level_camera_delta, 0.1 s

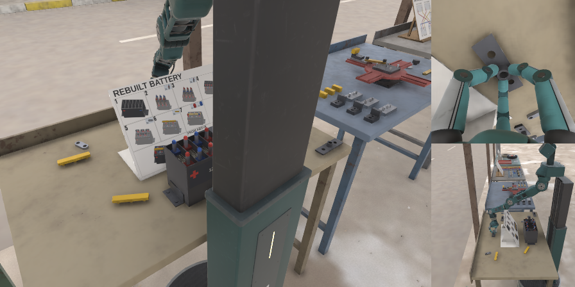R -220 634 1083, 2 99 13, 42 -12 90, 19, tips 0 -18 153, 16 9 153, -15 9 153. Base. Camera 664, 0 57 82, 100 -1 0

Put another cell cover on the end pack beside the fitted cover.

R500500500500500500501t500532478i462478467m539477465
